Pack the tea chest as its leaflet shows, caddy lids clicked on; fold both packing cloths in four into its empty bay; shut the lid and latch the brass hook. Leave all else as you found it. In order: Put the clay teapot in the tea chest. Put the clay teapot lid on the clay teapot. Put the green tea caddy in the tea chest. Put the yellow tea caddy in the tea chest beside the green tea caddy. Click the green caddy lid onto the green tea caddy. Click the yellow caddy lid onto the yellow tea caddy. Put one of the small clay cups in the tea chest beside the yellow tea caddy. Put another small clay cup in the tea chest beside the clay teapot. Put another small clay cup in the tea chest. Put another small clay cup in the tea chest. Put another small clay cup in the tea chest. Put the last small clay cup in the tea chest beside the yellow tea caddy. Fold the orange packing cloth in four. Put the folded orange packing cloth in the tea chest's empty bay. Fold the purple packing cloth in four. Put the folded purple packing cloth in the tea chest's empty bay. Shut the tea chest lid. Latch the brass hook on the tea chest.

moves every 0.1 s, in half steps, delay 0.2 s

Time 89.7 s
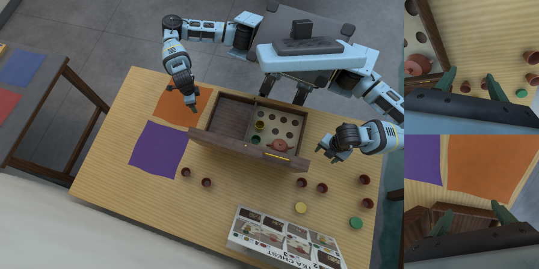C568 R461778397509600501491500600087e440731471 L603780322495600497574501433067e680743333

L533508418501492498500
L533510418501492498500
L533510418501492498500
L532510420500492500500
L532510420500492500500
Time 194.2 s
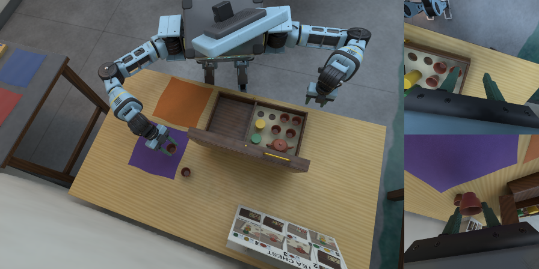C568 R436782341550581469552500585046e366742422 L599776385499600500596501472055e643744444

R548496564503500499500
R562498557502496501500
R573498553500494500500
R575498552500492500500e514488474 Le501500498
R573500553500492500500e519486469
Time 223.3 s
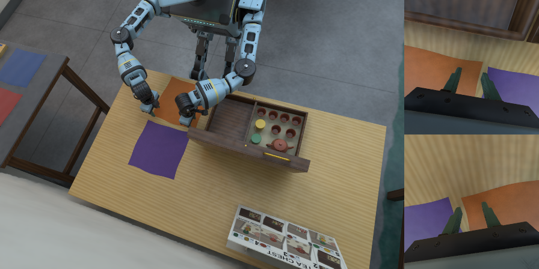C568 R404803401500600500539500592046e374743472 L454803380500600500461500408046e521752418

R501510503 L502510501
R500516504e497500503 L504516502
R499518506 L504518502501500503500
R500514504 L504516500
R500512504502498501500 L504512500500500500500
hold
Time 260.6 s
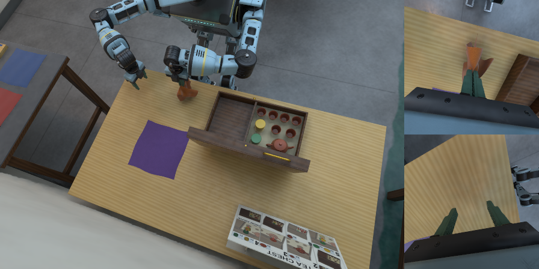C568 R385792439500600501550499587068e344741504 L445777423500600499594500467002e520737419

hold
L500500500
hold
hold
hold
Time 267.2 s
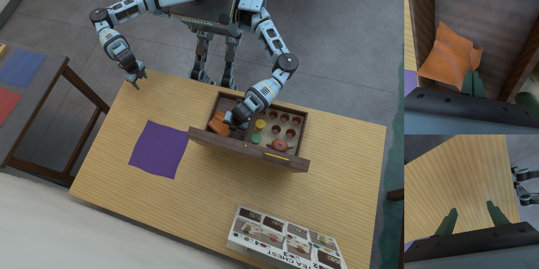C568 R385792439501600501550499587068e344741504 L504803371479597508591523466002e568754424

L518506495
L511502496498498499500
L505502498
hold
L500500500
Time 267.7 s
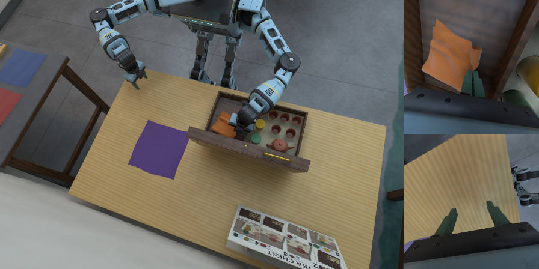C568 R385792439500600501550499587068e344741504 L511805368480598508592522466002e570755425

hold
L498500499500500500520
hold
L500500500
hold
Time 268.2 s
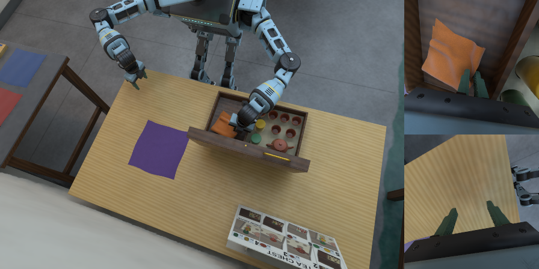C568 R385792439500600501550499587068e344741504 L511805368480598507592521467018e570755425

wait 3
L503498499
L505498498
L508494497
L508492497
L508488497
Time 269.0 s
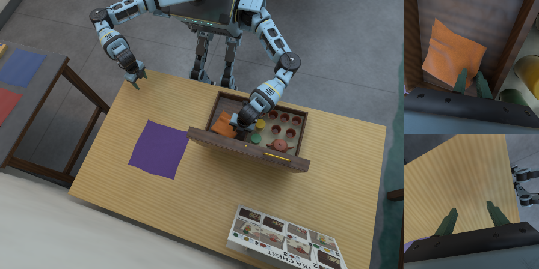C568 R385792439500600501550499587068e344741504 L512804368480598507592521467022e570755425

L508486497
L508482497
L507480499
L505480498
L503482497
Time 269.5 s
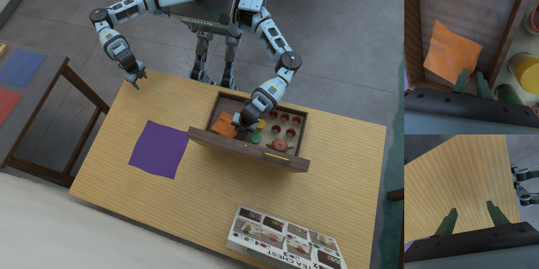C568 R385792439500600501550499587068e344741504 L514800367480598507592521467022e571754425

L503486499
L502492501
hold
hold
hold
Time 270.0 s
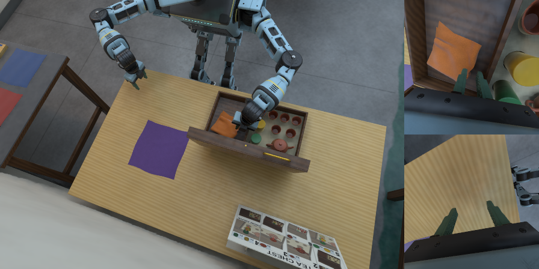C568 R385792439500600501550499587068e344741504 L515797367480598507592521467022e571752425

R503500493498504499500
R508500486498508499505
R516500474497514497500
R521500463495522496504
R525500454494526495500
R529500452491528496504
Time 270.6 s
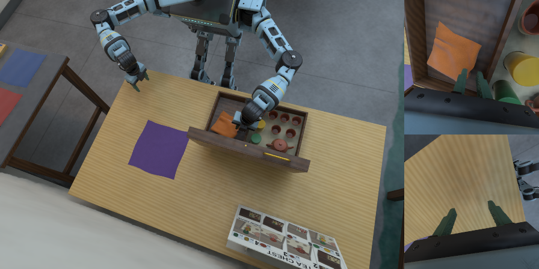C568 R388792435502600499557500582077e345741501 L515797367480598507592521467022e571752425

R530500450491530496500
R530500448492530494504
R530500448492530494500
R530500448492530494504e528494467
R530500448492530494500
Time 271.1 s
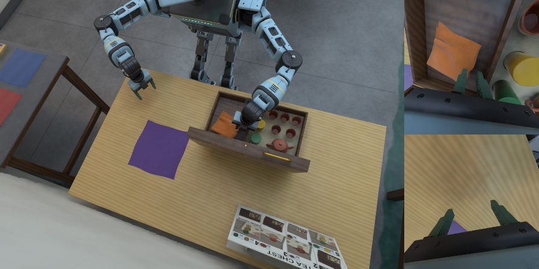C568 R396792421505599491577502563085e351742492 L515797367480598507592521467022e571752425

R530500450491528496504
R530502450491528496500 L500502500
R529498447492530494504
R529500447492530494500
R528502449491530496503
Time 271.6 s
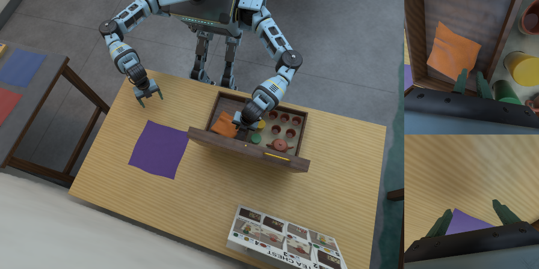C568 R404792407506598482592502539097e359742483 L515797367480598507592521467022e571751425

R527504451491530496500
R527508451490530498503
R524514452489530499500
R522518453489530499500
R521520455489530499500e541504473
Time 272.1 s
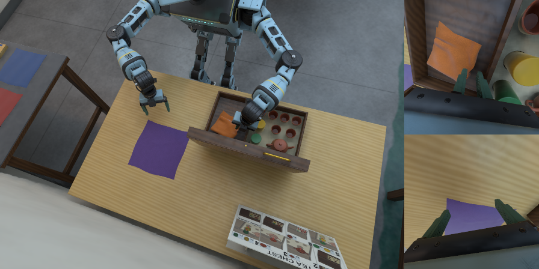C568 R411793393503596472599500511103e369743475 L515797367480598507592521467022e571751425

R521522455488528501505e542502475
R521520455488528501500
R520518456490530502500
R518520460491528500500
R517516464491522500500
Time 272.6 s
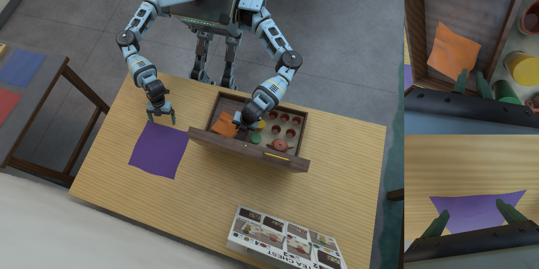C568 R417799380493593464598501482108e381745468 L515797367480598507592521467022e571752425

R510512474493516501500
R507506485496510500500
R503504493
hold
R500500500
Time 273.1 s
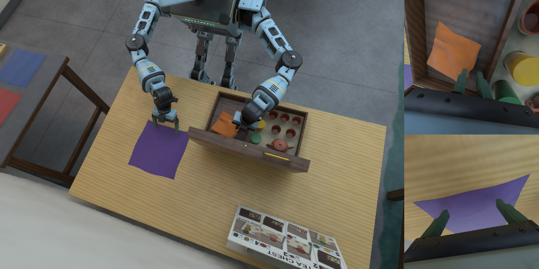C568 R420803373486591460594499466108e393748463 L515797367480598507592521467022e571752425

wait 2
R499502502
R499506502
R497510501
R497514503
R497516503
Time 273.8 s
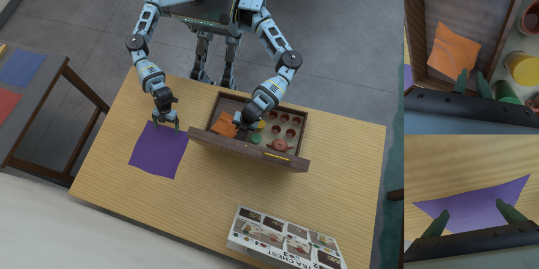C568 R420803373486591460594499467108e393748463 L515797367480598507592521467022e571752425

R497514503499502502500
R499510502
R499506502
hold
R500502500
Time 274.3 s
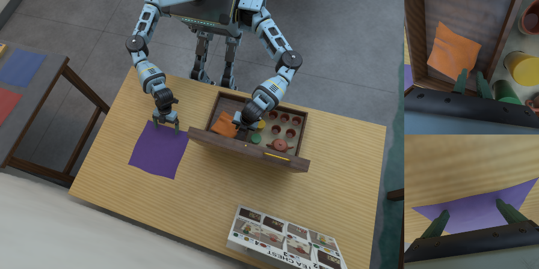C568 R419807374485590460594500466108e392750464 L515797367480598507592521467022e571752425

hold
hold
hold
R500502500
R499504497
R499506497
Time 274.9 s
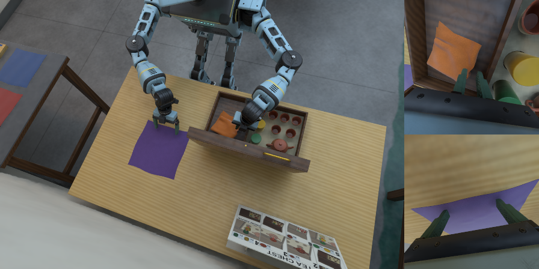C568 R419807374485590460594500466108e392750464 L515797367480598507592521467022e571752425

R499506497
R499506497
R499506497
hold
hold
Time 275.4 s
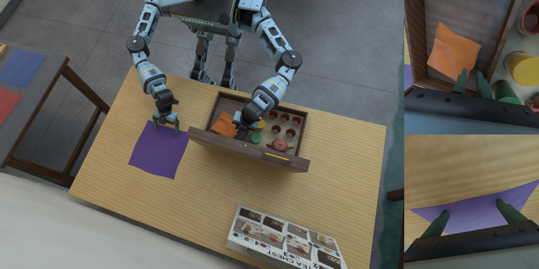C568 R419808373485590460594500466108e393751463 L515797367480598507592521467022e571752425

hold
R500506504
R503508512
R505508518
R507510523
R508514526
R509516528503500499500
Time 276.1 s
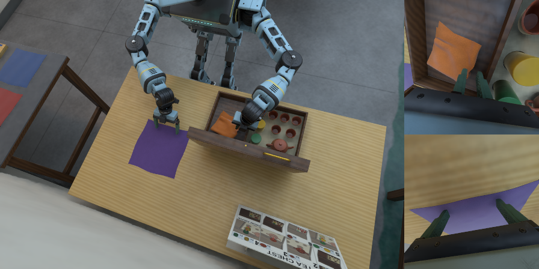C568 R419808375485590459594500466108e391751464 L515797367480598507592521467022e571752425

R510516531
R511518534
R510520535
R511522538
R513524539
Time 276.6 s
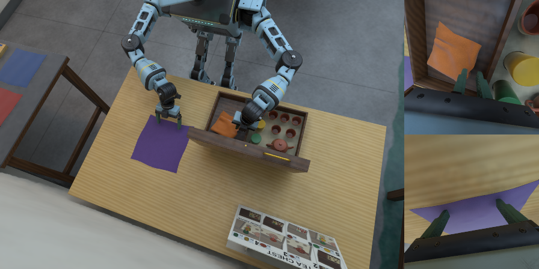C568 R422808382485590459594500466108e385750466 L515797367480598507592521467022e571752425

R514526542
R513528543
R515528544
R514530546
R514530546
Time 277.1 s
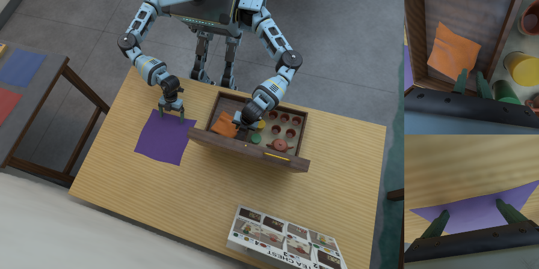C568 R425808391485589458594500466108e380751468 L515797367480598507592521467022e571752425

R514532546
R513532548
R515532549
R513534548
R514534546
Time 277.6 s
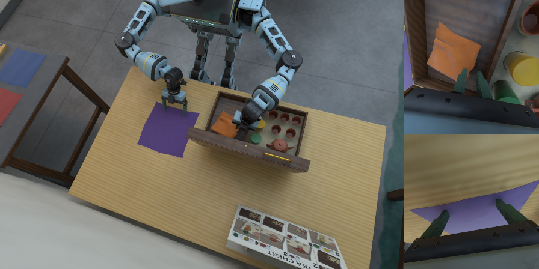C568 R429808402484589457594500466108e376751470 L515797367480598507592521467022e571752425

R514534546
R514532546
R512532545
R511532543
R510532540
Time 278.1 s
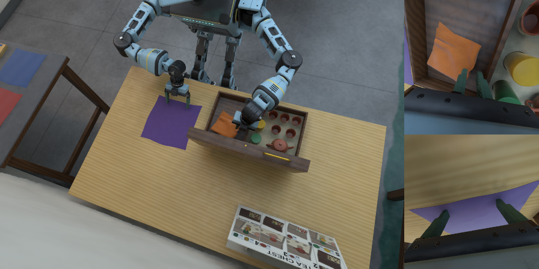C568 R433808412484589457594500466108e374752472 L515797367480598507592521467022e571752425

R511530538
R509530537
R508528535
R508528530
R504526524
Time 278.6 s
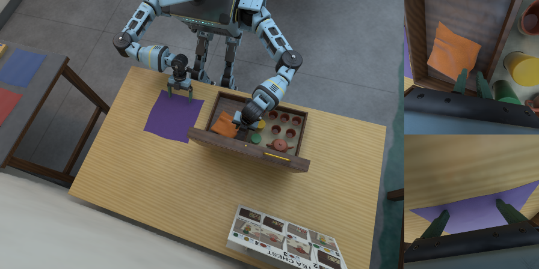C568 R436808420485589457594500466108e373753472 L515797367480598507592521467022e571752425

R503526517
hold
hold
R502514510 L496496500501504498500
R502500514 L492490503499508497504
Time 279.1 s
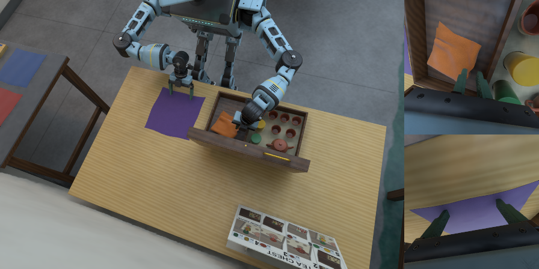C568 R437808424485589458594500466108e373753472 L515797367480598507592521467022e571752425

R500486509 L483482508495514496500
R497474501503498499500 L476476513494520493500
R495470498504492500500 L470476517494524493500e485480493
R489476495506486501494 L466480517494528493504
R483484494506480501500 L461486517494530495500
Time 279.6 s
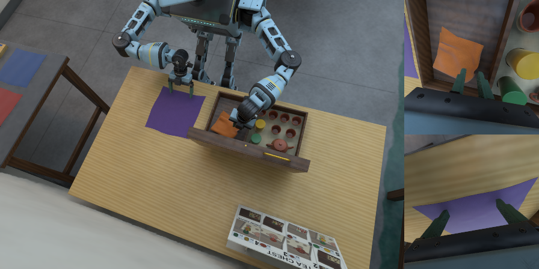C568 R437805426486591460594500467108e373752473 L512793369484598506589517457026e569750424

R479492493508476502494e478484514 L457494518495530496500
R477496492510472502500 L457500518497530497500
R476496491511470501495 L456502519497532497503
R476498491511470501500 L456502519497532497500
R475498493511470501494 L454502519496532498500
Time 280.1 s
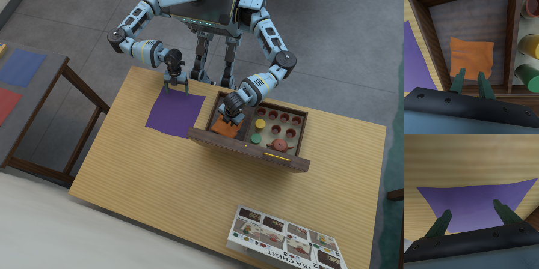C568 R433801424492593465599503486096e367748476 L501790374490599505574511433030e563748421

R475498493511472501500 L454502519496532498500
R475498493510472502495 L456502519497530497504
R476498491510470502500 L456502519497530497500e468492492
R476496491513470501495 L454500519496532498500
R477496494513470501500e496490505 L454500519496532498500
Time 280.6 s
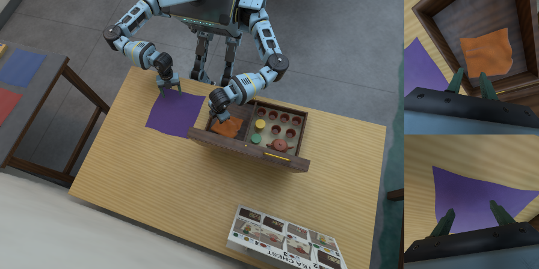C568 R426800422500596473599504515080e362747480 L488790379494600504551507414037e554748419

R475496493510470502494 L457502518497530497503
R475498493510472502500 L457502518497530497500
R474500495511472501495 L456502519497532497500
R475498493511470501500 L457502518496532498500
R475498493510470502495 L458506516496530498503
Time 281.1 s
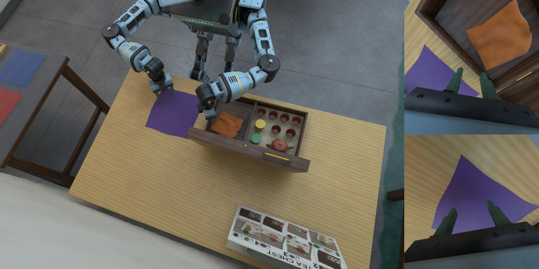C568 R419799420505599485591502542069e361746482 L476790384498600503523503403040e545746417

R477500492507470503500 L459512517498528499500
R477502492507470503497 L462518516498526499500
R481506489507470503500 L467524514498524499500
R483510488505470504496 L470526513500524500500
R485512489503470503500e507498494 L470528513500524500500
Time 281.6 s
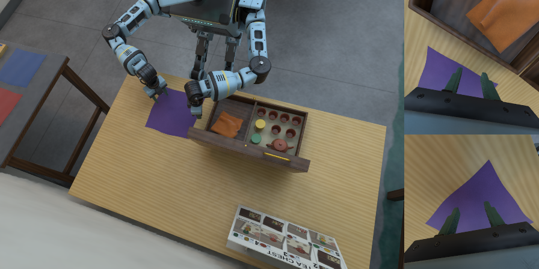C568 R412799418506600495575498566056e362746481 L465793389500600500495500400043e535747417

R485512489503468503497 L470530513500524500503
R486512487503468503500 L473528512500522500500
R488512488503470503497 L476524509500518500500
R487510490500474504500 L481516507499512502500
R489510491501476503500 L489510504499508502500
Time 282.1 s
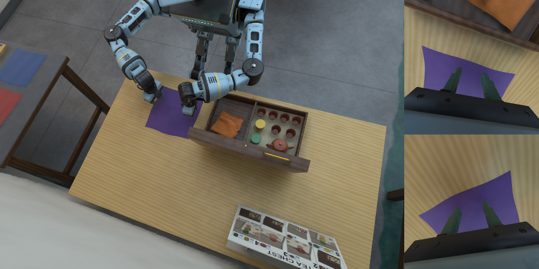C568 R408802415504600501552497586049e364747479 L457800392501600500472500404046e529751417

R493508492501482503500 L497504503
R495504496501490503500
R498502499
R498500499500498500500
hold
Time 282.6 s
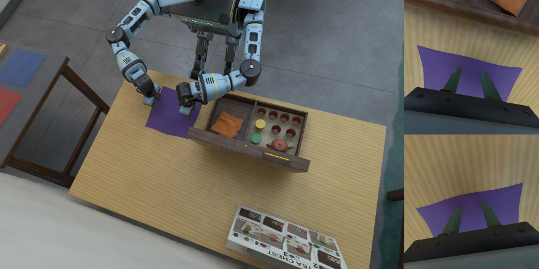C568 R405804412501600503534497594046e366748477 L454803393500600500466500406046e527752418

R500500500
hold
R501502498 L500502500
R499504497 L500506500
R497508497497500501500 L500512500
R498510495 L500516500
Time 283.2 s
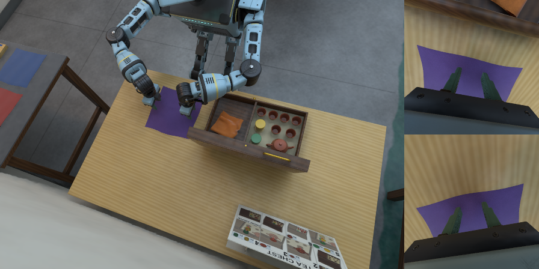C568 R405805412501600503534497594046e366748477 L454803393500600500466500406046e527752418

R498510495498502499500 L500518500
R496510494497502501500 L500516500
R495508496497500501500 L500512500502498501500e498500499
R499506497 L500508500
L501502498500500500500
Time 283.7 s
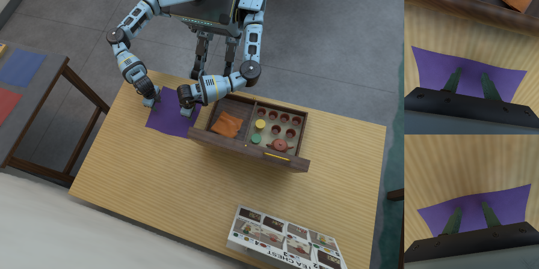C568 R404807411500600501534499594046e366749477 L454807393500600500466500406046e527755418

hold
L500500500
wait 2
R500504500 L500504500
R500506500 L500506500
R500508500 L500506500
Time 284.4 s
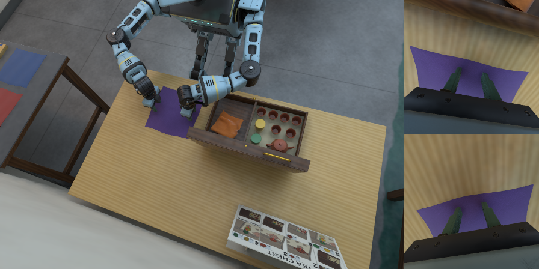C568 R404808411500600500534500594046e366750477 L454808393500600501466500406046e527754418

R500506500 L500506500
R500506500 L500508500
R500508500 L500508500
L500508500
hold
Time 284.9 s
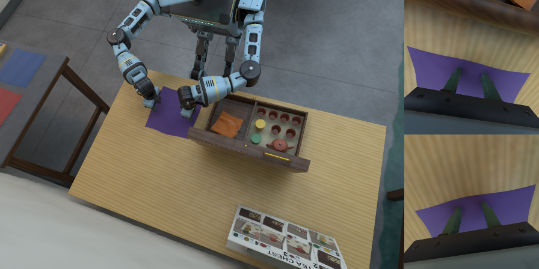C568 R404809411500600500534500594046e366750477 L454809393500600500466500406046e527755418

hold
R500508500500500500493 L500508500500500500494
hold
hold
hold
R498508499498500499495 L500508500500500500494
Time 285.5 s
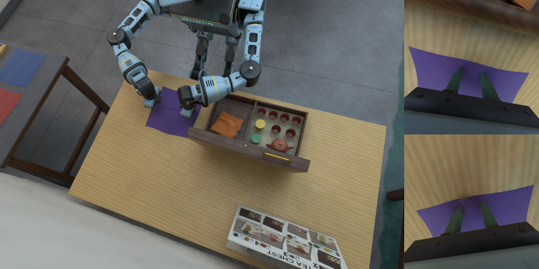C568 R404809411500600500534500594039e366750477 L454809393500600500466500406040e527755418

hold
hold
R498508499
R498508499500500500494 L501506498502500501495
hold
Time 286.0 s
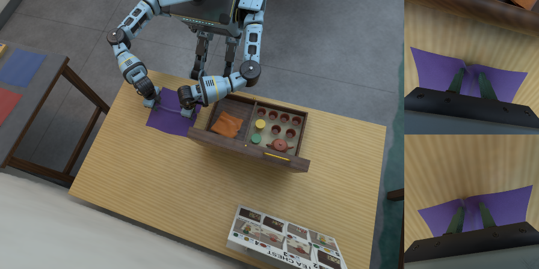C568 R404809411501600500534500594035e366750477 L454809393500600500466500406034e527755418

hold
L500508500
R498508499500500500494 L500508500500500500494
hold
L501508498
hold
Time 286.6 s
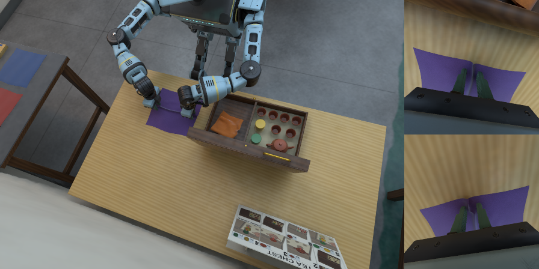C568 R404809411501600500534500594023e366750477 L454809393499600500466500406023e527755418

R498508499500500500495 L501508498501500498495
hold
hold
hold
R498510499499500502494 L500508500500500500494
hold
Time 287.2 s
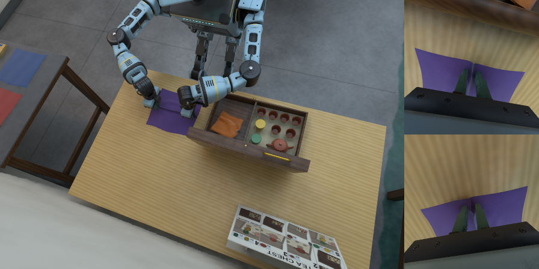C568 R404809411501600500534500594018e366750477 L454809393500600500466500406018e527755418

R500508500
hold
R498508499500500500495 L500508500502500501495
hold
R498508499500500500503
hold
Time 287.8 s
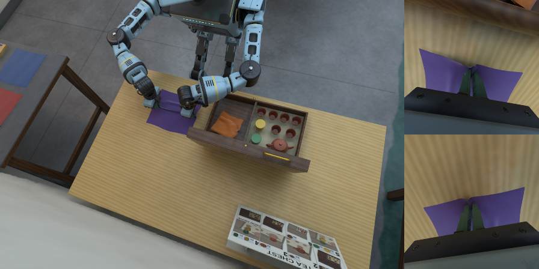C568 R404809411500600499534500594005e366750477 L454809393500600500466500406006e527755418

R498508499501500498495 L501508498500500500495
hold
L503508499
hold
hold
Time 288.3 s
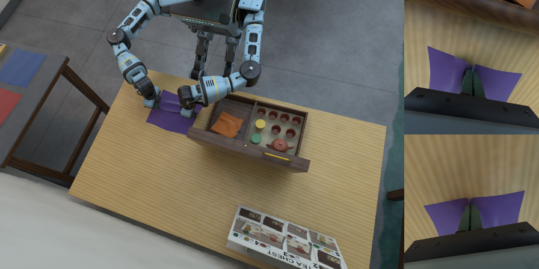C568 R404809410501600499534500594002e366751477 L454809393499600500466500406002e527755418

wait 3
R497504501 L503504499
R497498501 L501498498
R496488498 L502486496501500498500
R496474498 L502472496
R498464499501500503500 L501464498
R499462497 L499464497
R499462497 L500462496
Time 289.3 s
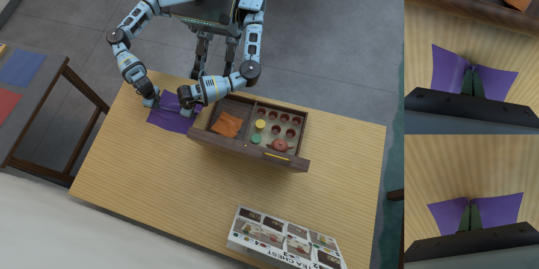C568 R404806410501600500534500594002e366749477 L454806393500600501466500406002e527754418

R499462497 L500462496
R499460497 L499462497
R499460497 L499460497
R499462497 L499460497
R499462497 L499462497
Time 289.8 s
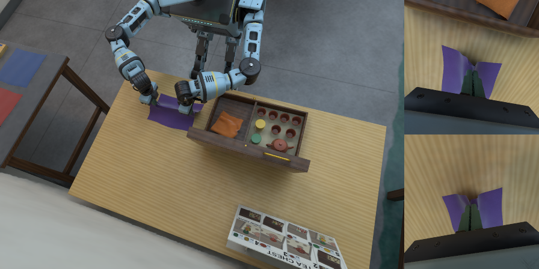C568 R404795409500600500534500594002e367744477 L454796392500600501466501406002e526749418

R499462497e505474498 L499462497
R501462498 L499462497
R500464500 L499464497e495474502
R499472502499500502500 L500470500498500499500
R502484505495500502500 L503484503496500500500
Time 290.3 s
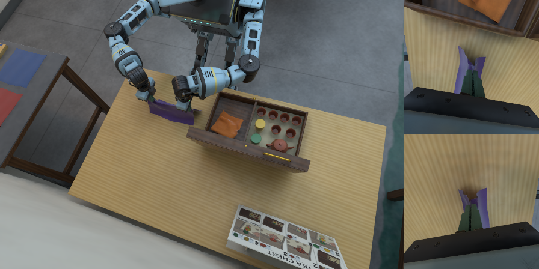C568 R404786409500600500534500594002e368738476 L453786391500600501466501406002e524744418

R505496509492500503500 L505496509493500501500
R505508513492500503500 L505506513490500502500
R505516518489500504500 L506514516489500504500
R505520518489500504500 L507520519489500504500
R505520518489500504500 L507520519489500504500
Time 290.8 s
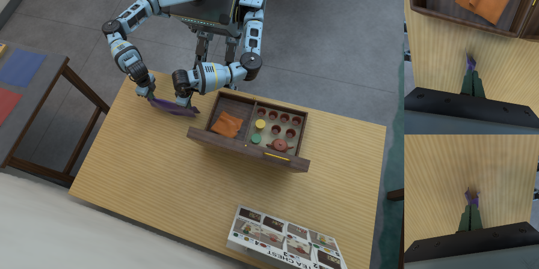C568 R404781410498600496534505594002e366737478 L454781392499600496466496406002e527741418

R506522520489500504500 L507520519488500503500
R506522520489500506500 L509522519488500503500
R506524520489500504500 L506524520489500506500
R506524520489500504500 L509524519489498504500
R506524520489500504500 L509524519489500504500
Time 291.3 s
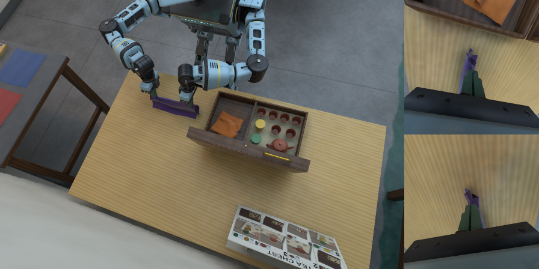C568 R406786415494599485533516593002e360739483 L455786398496599485466485407002e534744417

R506524520489500504500 L508524521489500504500
R506524520489500504500e488506512 L508524521489500504500
R506524520489500504500e488504512 L507522519489500504500e517504501
R506522520489500504500 L507522519488500503500
R506522520489500504500 L507520519488500503500
